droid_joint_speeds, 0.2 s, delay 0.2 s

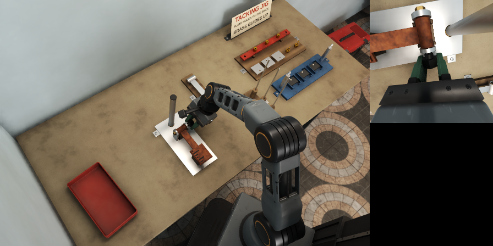R joints 39 27 104 29 50 -125, 457 -238 51, 27 26 -93, 90 -42 14, 25. Torso joints 414. Base. Camera 295 304 1088, 16 -45 -88, -88 -47 8

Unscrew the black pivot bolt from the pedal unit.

[-0.09, 0.18, -0.47, -1.03, 0.58, 1.22, 0.60, 0.001, 0.001, 0.000, 0.01]
